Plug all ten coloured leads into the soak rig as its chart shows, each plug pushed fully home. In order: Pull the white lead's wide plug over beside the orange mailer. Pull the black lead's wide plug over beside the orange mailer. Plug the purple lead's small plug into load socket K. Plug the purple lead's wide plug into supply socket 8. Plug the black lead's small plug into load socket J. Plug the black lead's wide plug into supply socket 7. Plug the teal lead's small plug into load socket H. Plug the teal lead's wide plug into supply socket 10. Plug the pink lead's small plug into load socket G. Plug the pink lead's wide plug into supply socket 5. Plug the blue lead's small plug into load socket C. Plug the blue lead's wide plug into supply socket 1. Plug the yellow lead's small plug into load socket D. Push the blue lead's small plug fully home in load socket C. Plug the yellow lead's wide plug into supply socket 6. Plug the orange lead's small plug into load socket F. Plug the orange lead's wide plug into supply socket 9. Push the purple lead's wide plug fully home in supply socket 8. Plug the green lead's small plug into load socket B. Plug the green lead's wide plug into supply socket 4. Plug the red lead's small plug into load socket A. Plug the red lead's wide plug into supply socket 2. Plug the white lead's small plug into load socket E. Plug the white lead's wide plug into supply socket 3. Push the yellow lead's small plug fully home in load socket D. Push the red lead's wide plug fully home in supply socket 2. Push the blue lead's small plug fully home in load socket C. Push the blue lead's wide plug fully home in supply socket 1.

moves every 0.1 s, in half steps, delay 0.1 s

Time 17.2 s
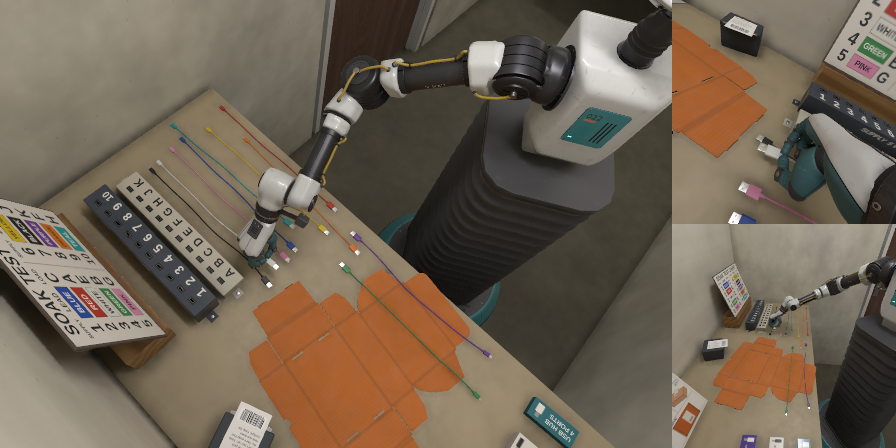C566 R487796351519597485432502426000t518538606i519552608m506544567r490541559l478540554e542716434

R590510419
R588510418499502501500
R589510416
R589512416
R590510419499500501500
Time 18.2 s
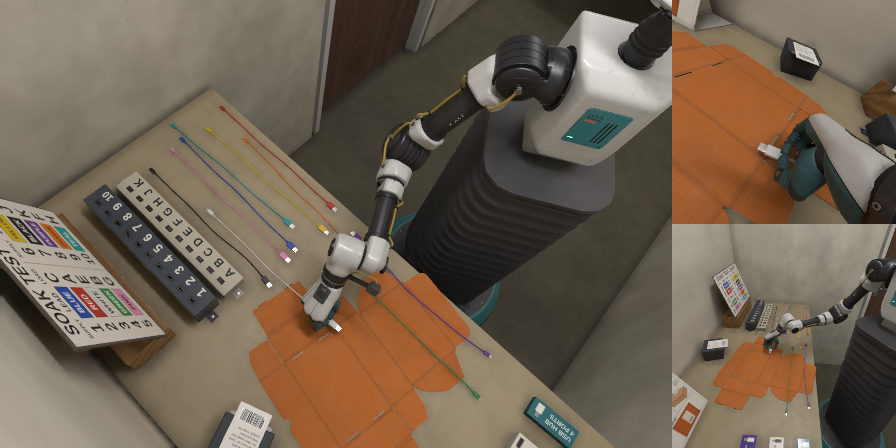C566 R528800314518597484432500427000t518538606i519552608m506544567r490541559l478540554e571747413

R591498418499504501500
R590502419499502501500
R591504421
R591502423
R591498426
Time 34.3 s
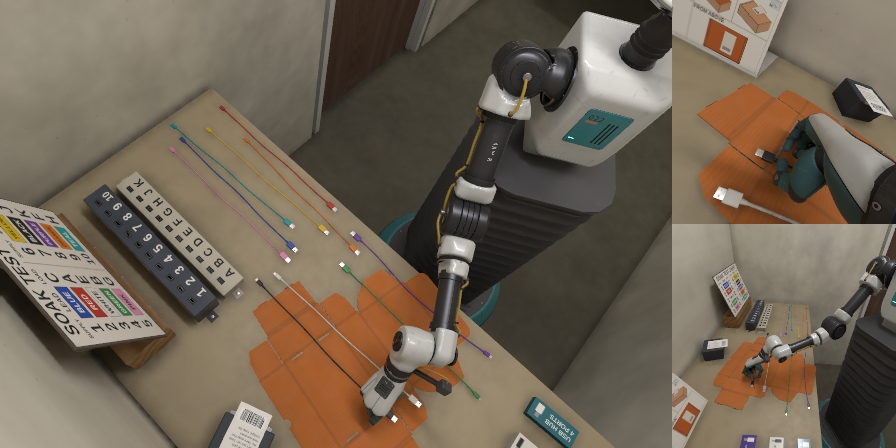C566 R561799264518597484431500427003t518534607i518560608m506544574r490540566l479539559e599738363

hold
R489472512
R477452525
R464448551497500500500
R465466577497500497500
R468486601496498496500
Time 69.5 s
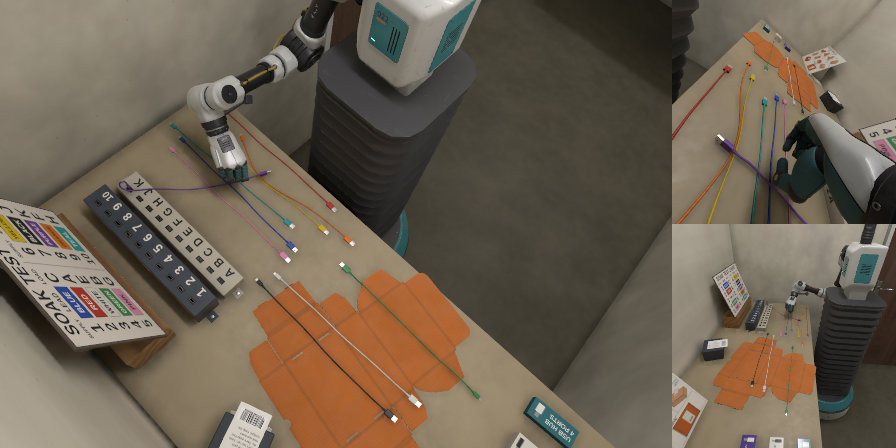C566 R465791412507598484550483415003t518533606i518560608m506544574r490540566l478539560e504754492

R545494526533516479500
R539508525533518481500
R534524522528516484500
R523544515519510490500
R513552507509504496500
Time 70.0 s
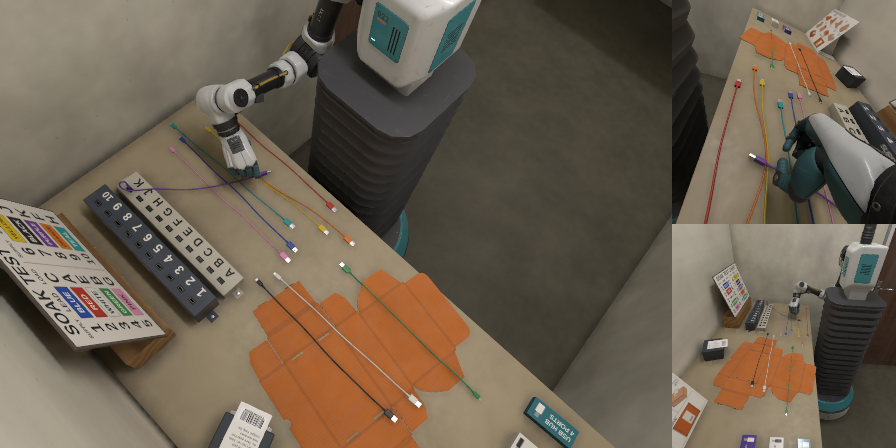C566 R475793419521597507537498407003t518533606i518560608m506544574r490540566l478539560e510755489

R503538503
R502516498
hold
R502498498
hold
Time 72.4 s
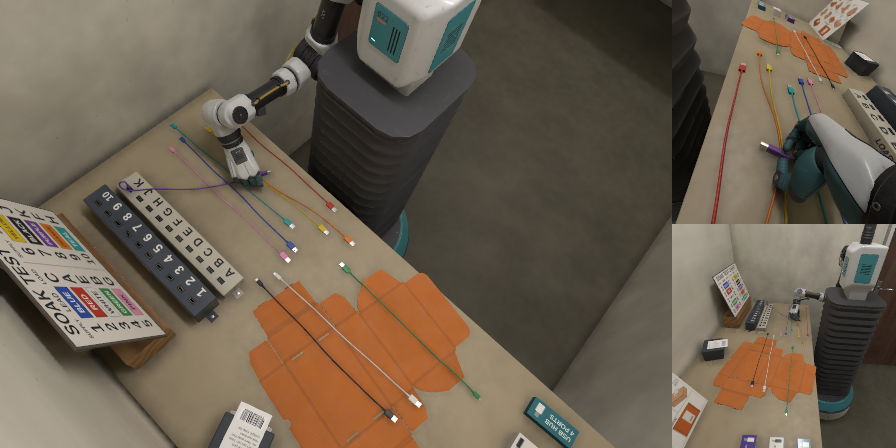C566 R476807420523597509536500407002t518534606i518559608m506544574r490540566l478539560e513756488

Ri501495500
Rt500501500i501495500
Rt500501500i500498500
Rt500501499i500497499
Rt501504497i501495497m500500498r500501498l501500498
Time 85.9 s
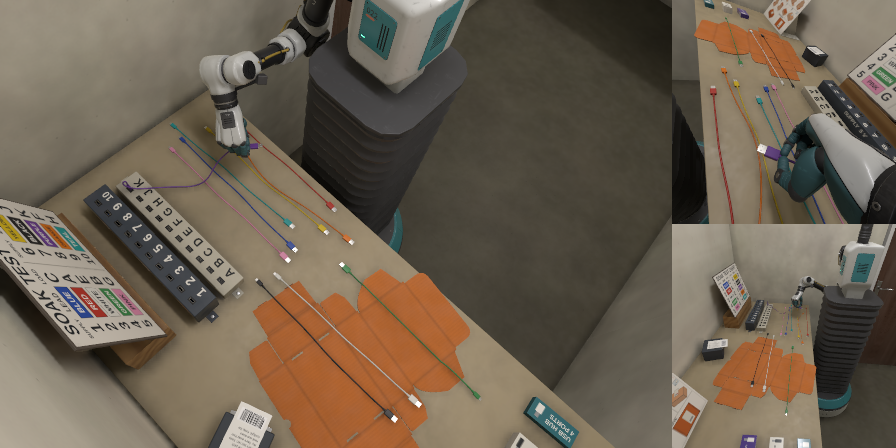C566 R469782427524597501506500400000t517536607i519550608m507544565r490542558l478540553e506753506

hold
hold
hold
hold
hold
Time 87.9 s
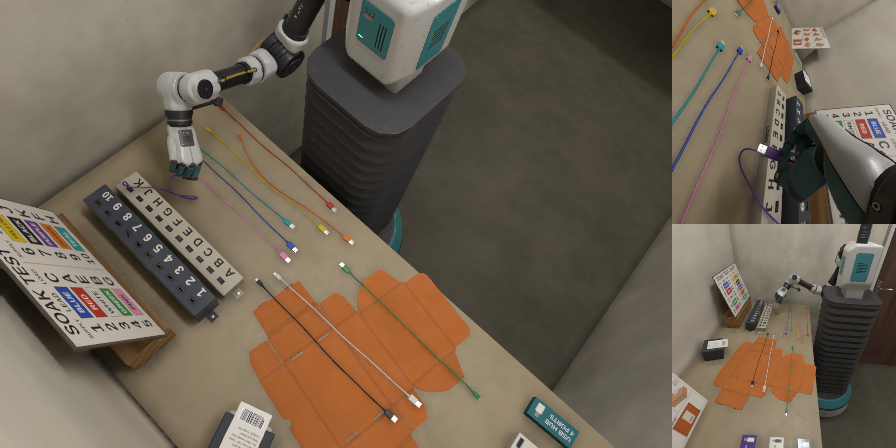C566 R431777400468590470550489414000t517536607i519550608m507545564r490543557l478541552e490752484

R442470455488482536500
R444466458490484537500
R444464458490484537500
R444464458492486537500
R444466454490486537500
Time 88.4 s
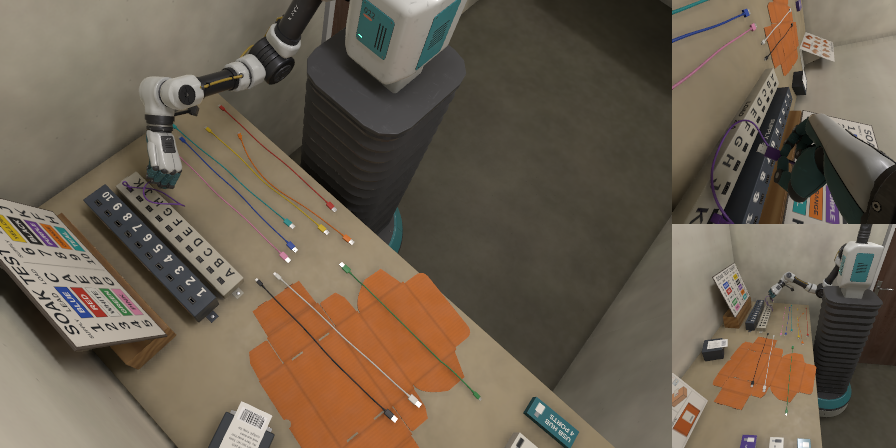C566 R416770390449575457564499423000t517536607i519550608m507545564r490542557l478541552e483749475

R436472446492486537500
R429482438493488533500
R428504434495492522500m500500501r500500501
R436524435498496512500
R454542447l501499501
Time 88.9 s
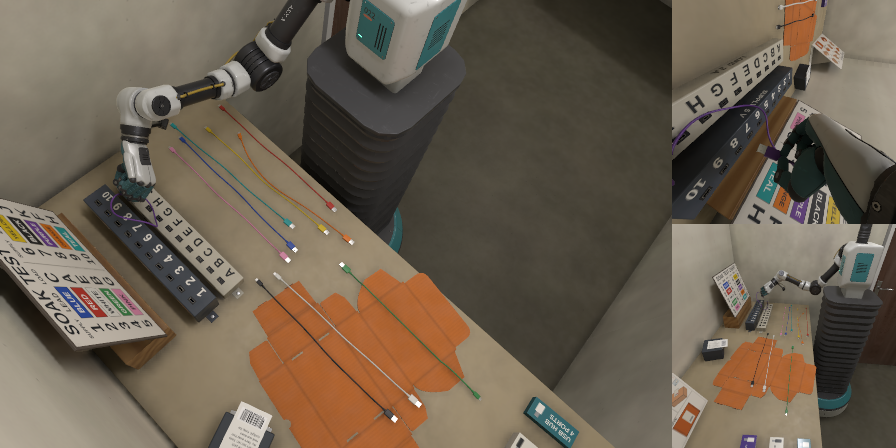C566 R399765376437557447570512429000t517536607i519550608m507545564r490542557l478541552e475741462

R468550459m500499502r500500501
R483550476r500499502l501499502
R491542486m499500502
R497524493m499500502
Rr500500501l500500501
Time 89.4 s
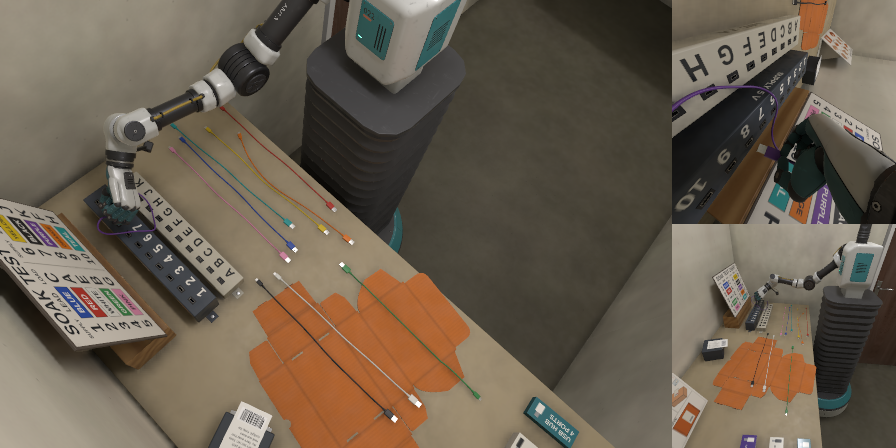C566 R391776367436556447570513430000t517536607i519550608m507544566r490541559l479540554e469732452

hold
Rm500500499r500500499l500501499
Rm500501498r500501498
hold
Rl500500499
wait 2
R504494503
R505494503
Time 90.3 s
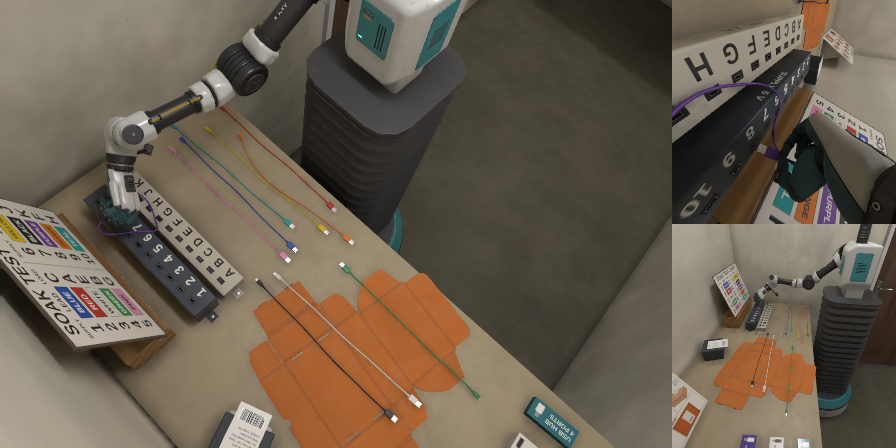C566 R391777367436556447570513430000t517536607i519550608m506545565r490542558l478541553e469731451

hold
hold
hold
R504500499499508504500
R504504499500516510500
R509508498499522514500
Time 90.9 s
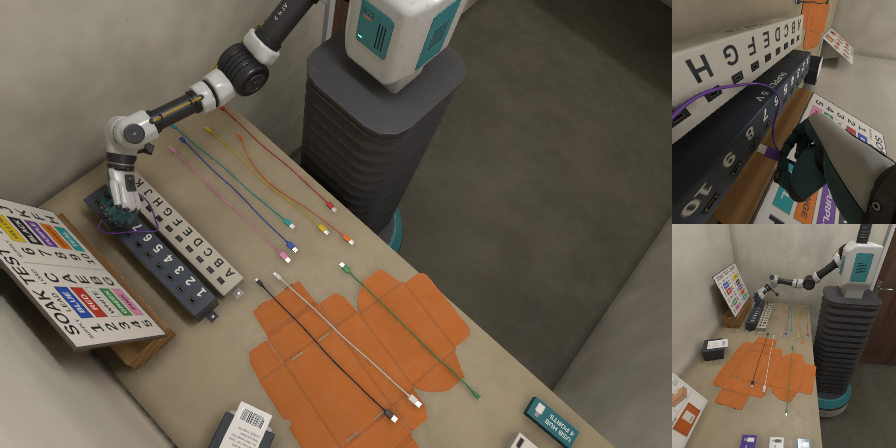C566 R391777367435555447569513429000t517536607i519550608m506545565r490542558l478541553e470732451

R507504497499522514500
R505504495498516510500m500500499r499500499
R501502494
R499502494
R499500494
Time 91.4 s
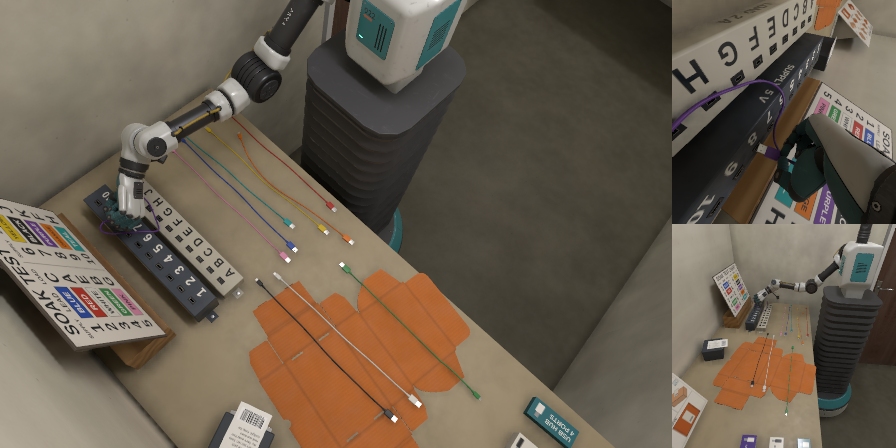C566 R391779366425549457557518420000t517536607i519550608m506545565r490542558l478541552e477737451

R501500494
R504498493
R505498495
hold
hold
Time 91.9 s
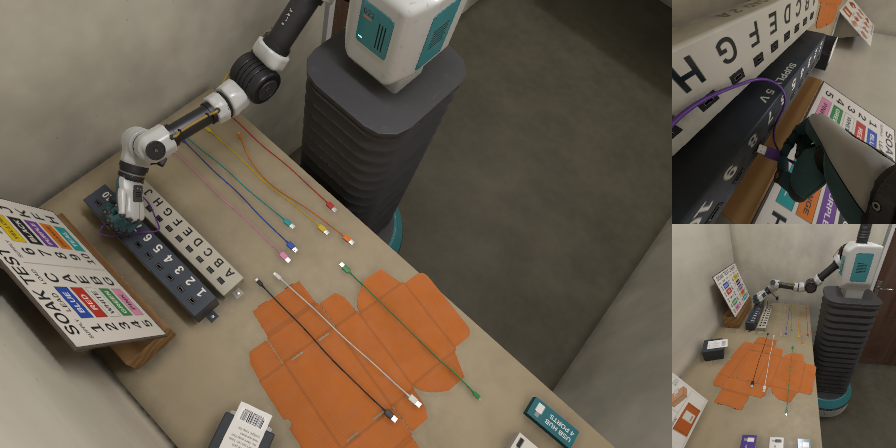C566 R391780365424549457557518420000t517536607i519550608m506545565r489542557l478541552e476736449

hold
R507496504492498509500
R511498508483494515500
R512500513476494519500
R510498512474492517500t501507497i501494496m500500499l500501499
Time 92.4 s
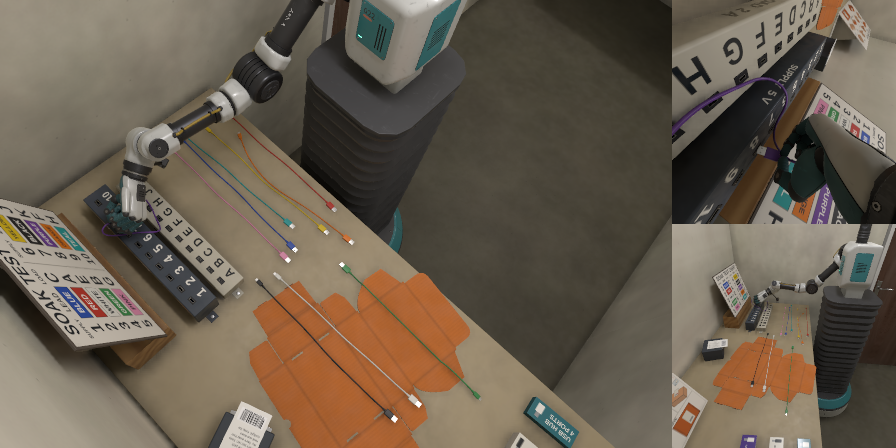C566 R392780366423542452558516420000t517536607i519550608m506545565r489542557l478541552e477738452

R510500512478490506500t501508496i501493495r500501499
R505500513483488494500
R503502515485486485500t501509495i501492494m500500499r500501499
R500504518488484481500t501510494i499491493
R498506518490484481500t501510495r500500499l501500499
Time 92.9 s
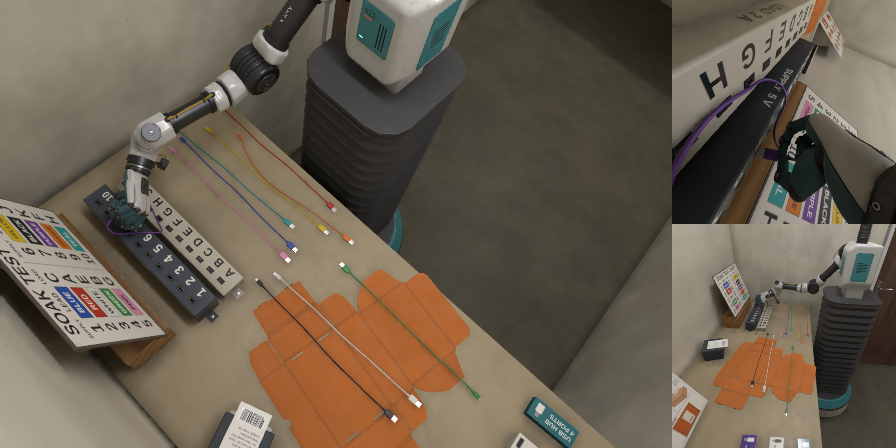C566 R393779367427533440564503424000t517537607i522550608m506545563r490543557l478542551e475740459

R497504514489486485500
R500504508
hold
hold
R504500503
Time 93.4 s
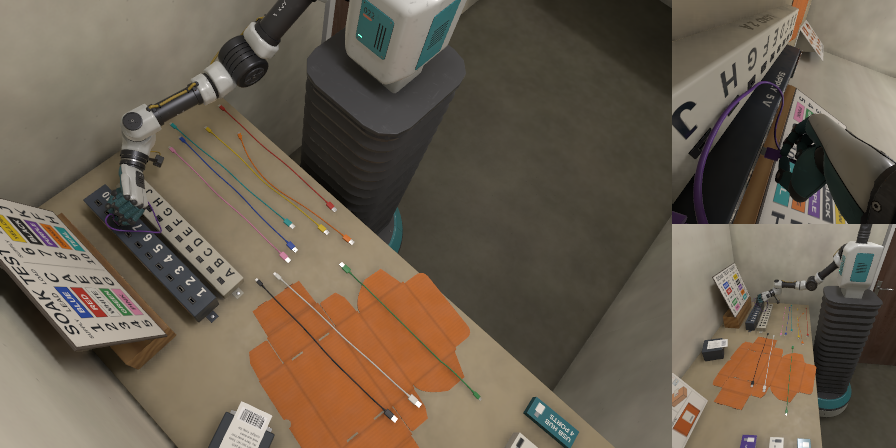C566 R392780369435534433570493429000t516537606i520550608m506545563r490543556l478542551e468736461

hold
hold
hold
R504506503t503512494i502488492
R504514503t503512493
R503520505
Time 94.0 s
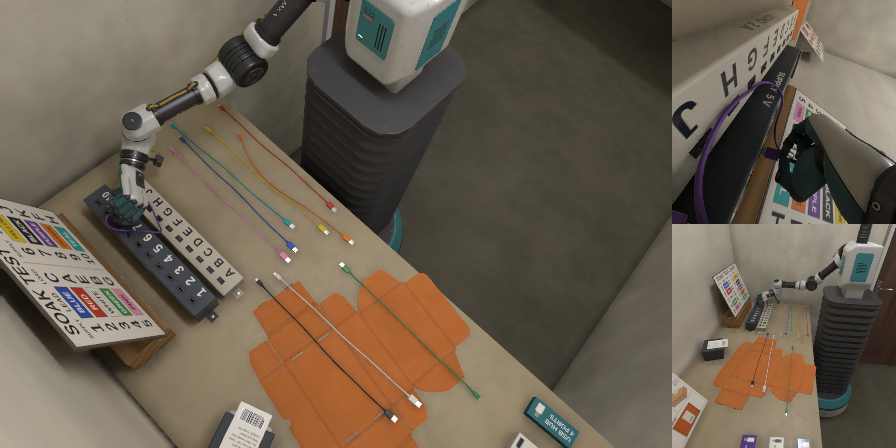C566 R392780369435534433570493429000t516537606i520550608m506545563r490543556l478542551e468736461

R505522507
R505526507
R505530507
R503528505
R505528507
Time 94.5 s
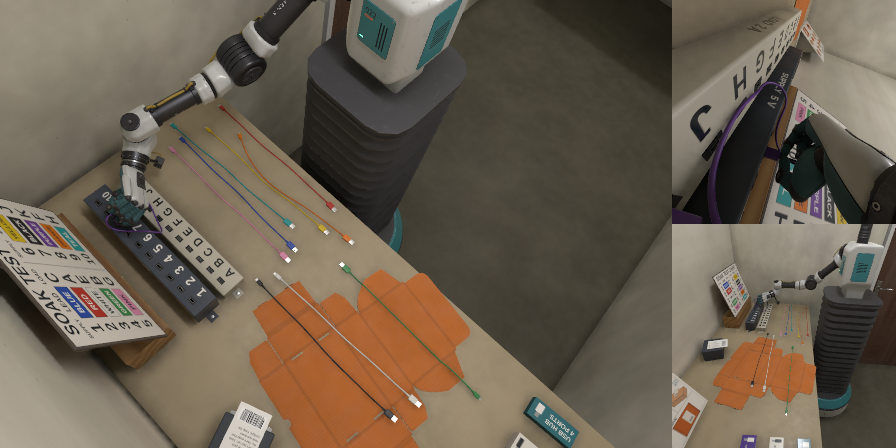C566 R392782369434534432570492429000t516537606i519550608m506545563r490543556l478542551e466734460

hold
R507528508
hold
hold
R507522508502500498500
R505514505500500500500
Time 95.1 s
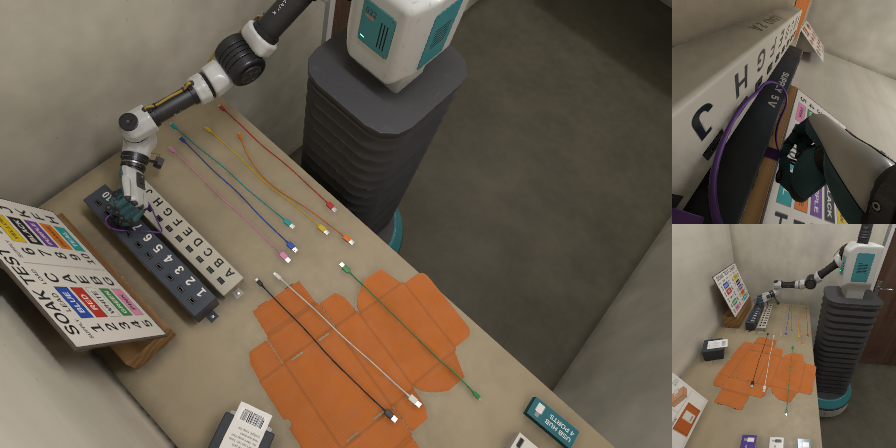C566 R392782369434533432570492429000t516537606i519550608m506545563r490543556l478542551e466733459

R505506505
R505500503
R504498503t503508495i502493494m500500502r500499502l500499501
Rt502501499i500503498m500500504r500499504l501498505
Rt502496500i499510500m500499510r500497507l501498508
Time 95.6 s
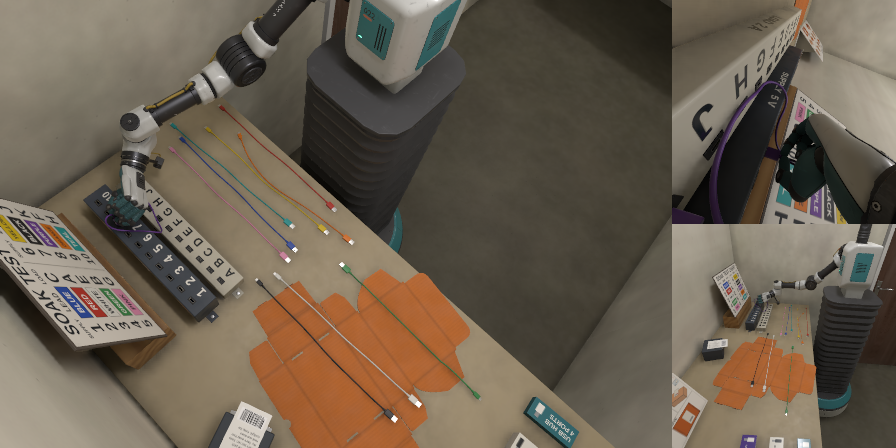C566 R392782369434533432570492429000t516537606i519551608m506544564r490542557l478541551e467735460

Ri499511500r500498508
Rt501494501i499510501l500499504
Ri499504500m500500502r500500502l500500502
Rt501496501i499500500m500500502r500500501
R504496501i500498500m500500501r500500501
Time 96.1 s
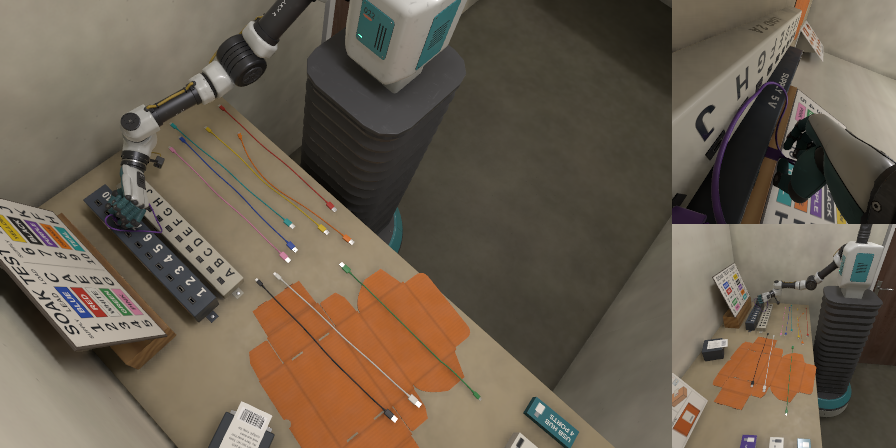C566 R392782370434533432570492429005t517533606i518563608m506543573r490540565l479539559e467735461

R507492506
R512488511t502499501
R521476519t501500501
R528466524t500502500
R531450529t499503498i500497499r500500499
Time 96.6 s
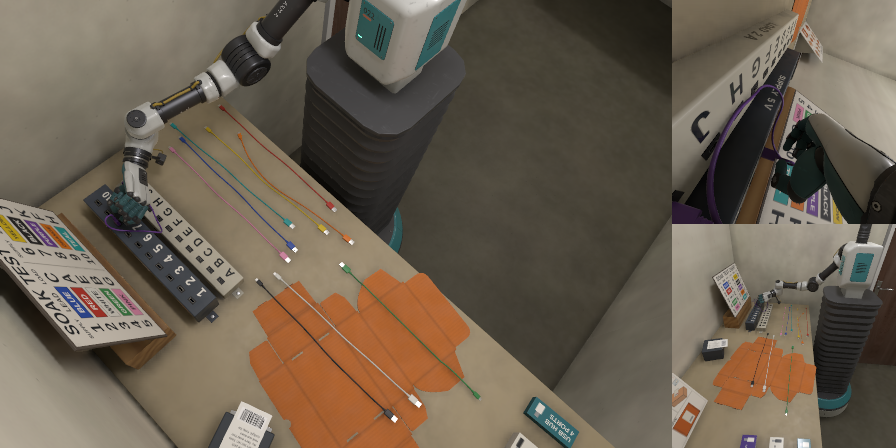C566 R394780372435534432570492429007t518531607i518561608m506543574r490540566l479539560e470738464

R532442531502500500500t499502499i500499500r500501500
R537448536509496496500t500503499i501497499
R546464544516494491500t500501501i500501501r500500501
R547488549523492486500i500501500
R543510550528494483500
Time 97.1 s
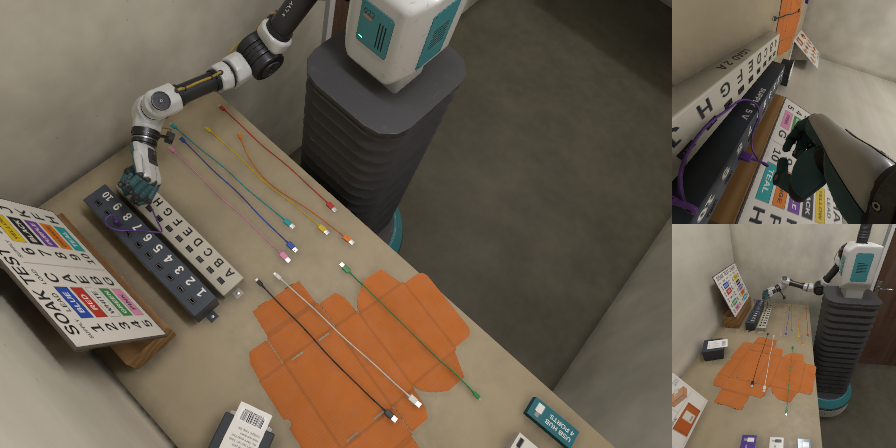C566 R403770381437540433571495430002t518534606i519560608m506543574r490540566l479539560e477745476

R531536547530496484500
R522554543528498483500
R512566531521500486500
R506566520515500489500
R504560509508500493500
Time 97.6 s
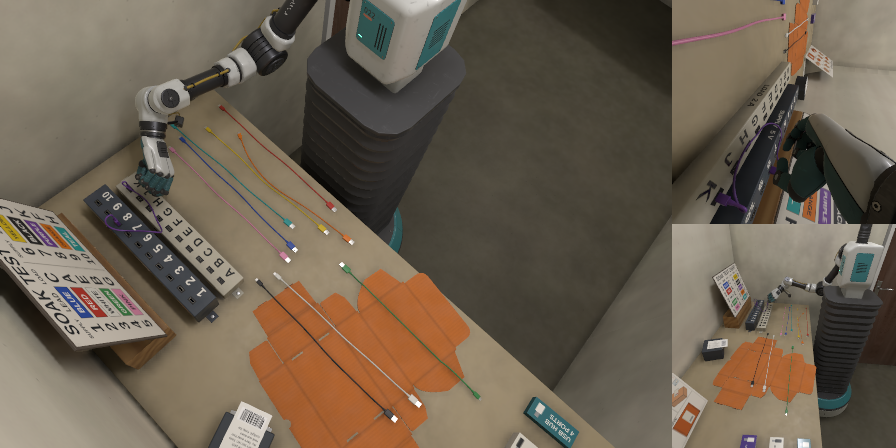C566 R408782391445561442572500431003t517534607i518561608m506543574r490540566l479539560e479747481

R505546507505500495500
R505526505
R504508503
hold
hold
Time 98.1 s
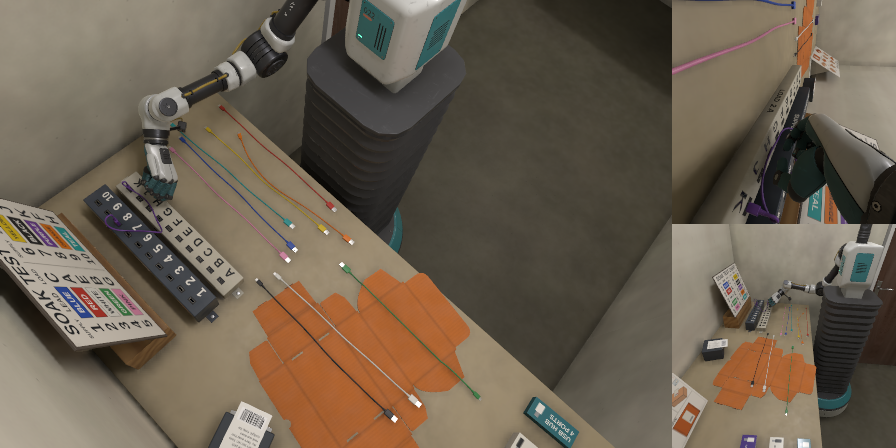C566 R409790392447564444572500431003t517534607i518561608m506543574r490540566l479539560e480747479

hold
R499510496502500500500
R496524491
R494530489
R494526491
R494514491
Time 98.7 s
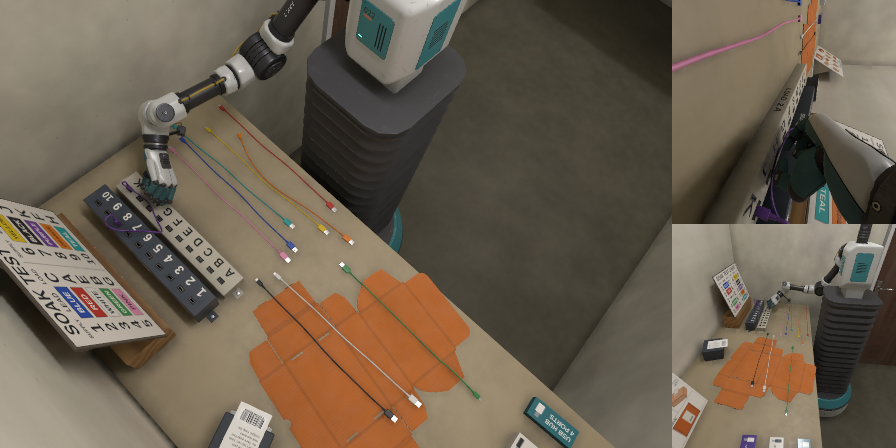C566 R408795391447565445572500431003t517534607i518561608m506543574r490540566l479539560e479746477

R492506488
R489500485
R484498480
R482496480
R482496478
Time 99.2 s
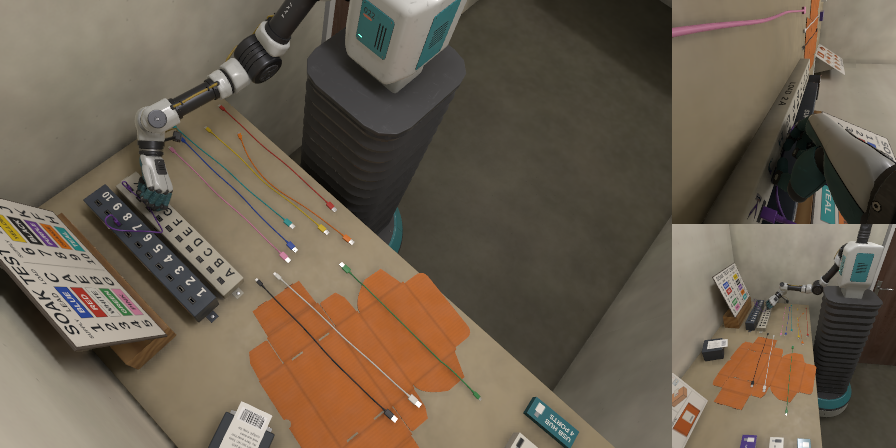C566 R404797388447565445572500431003t517534607i518560607m506543574r490540566l479539560e476744472

R484496480
R486496481
R491496486
R495494493
R504490501
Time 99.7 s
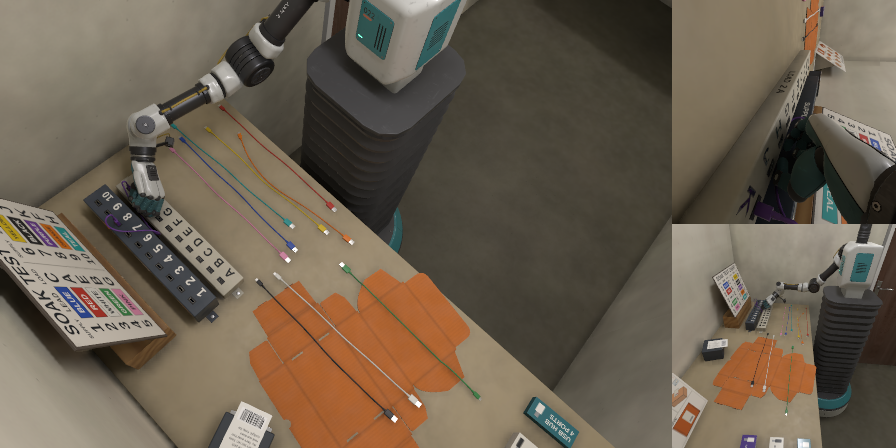C566 R400797383447565445572500431003t517534607i518561607m506543574r490540566l479539560e472740465

R509484508
R519474518
R527464526
R537450536
R542444542
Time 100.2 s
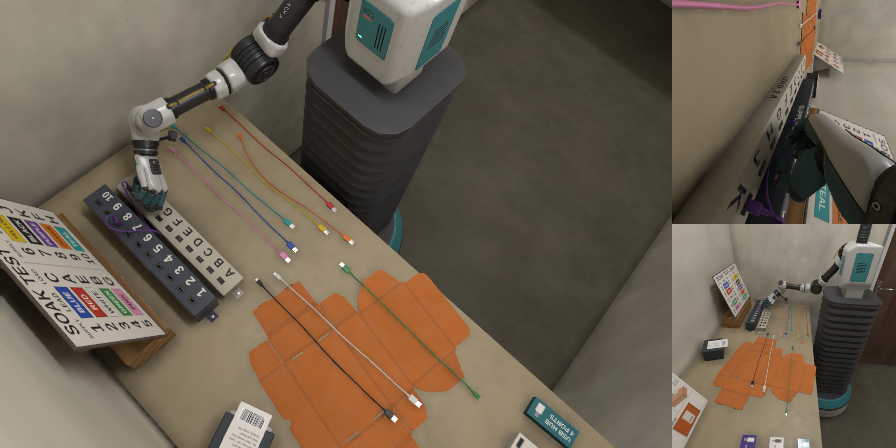C566 R404792387447565445572500431003t517534607i518561607m506543574r490540566l479539560e474743470

R539444539
R531454529
R517470516
hold
hold
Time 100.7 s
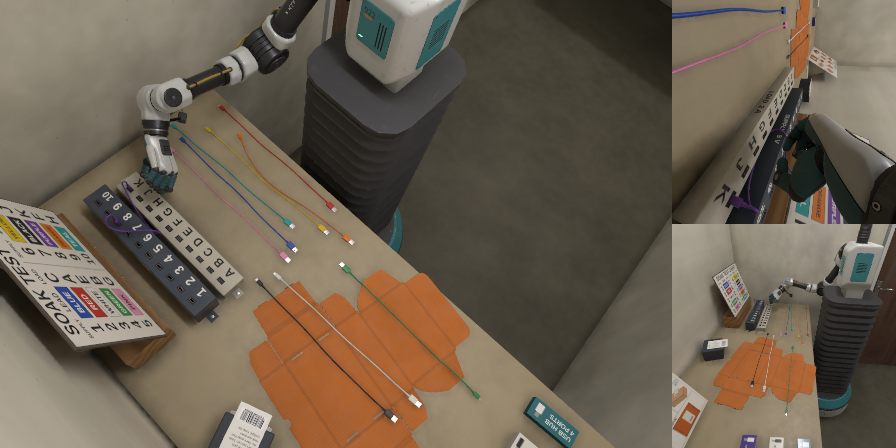C566 R410782394447565445572500431003t517534607i518561607m506543574r490540566l479539560e480748482

R502498498
hold
hold
R498488471t500495500i499504500
R492478441500500502500
R488470410
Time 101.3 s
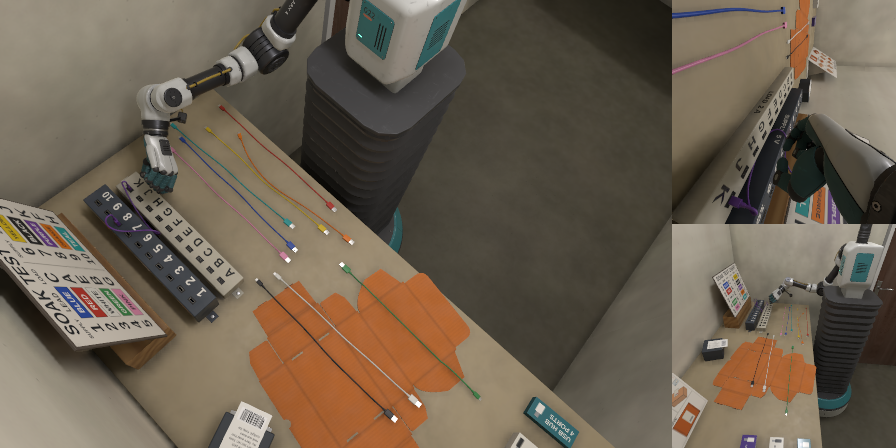C566 R410782393447565445572500431004t517533607i518561607m506543574r490540566l479539560e480747482

R488476399
R490488402500500500500
R492502412
R494512431
R497514446
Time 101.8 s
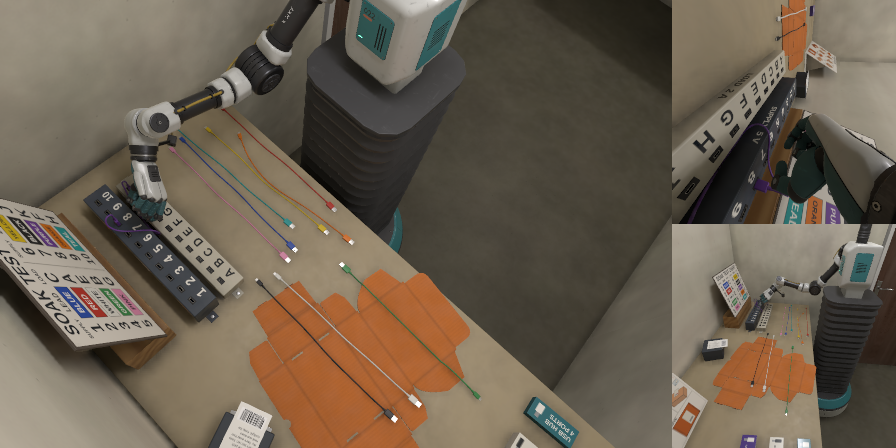C566 R407779371447564444573500431010t517529607i518564607m506543574r490540566l479539560e477742460

R501508467
hold
hold
hold
hold
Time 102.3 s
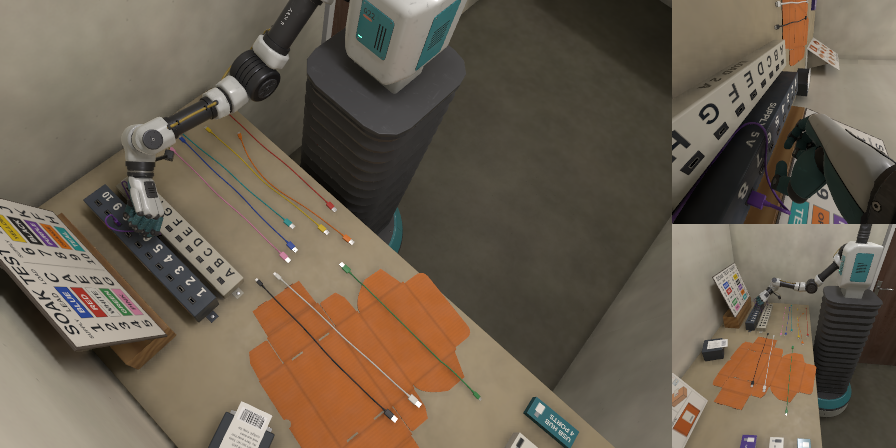C566 R406781364447564445573500431010t517529607i518564607m506543574r490540566l479539560e476738452

hold
R502512500
R502526500
R502532500
R500526500
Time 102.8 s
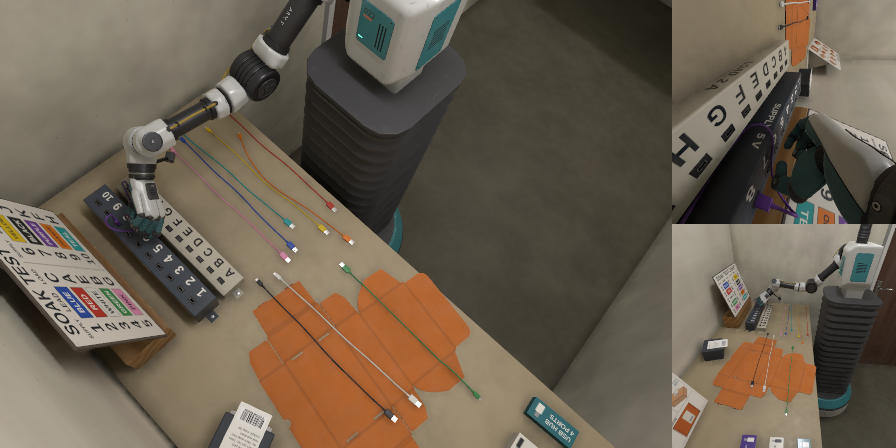C566 R406785364447564445573500431010t517529607i518565607m506543574r490540566l479539560e476737452

R497514504
R492506507
R485498515
R475496521
R470496528
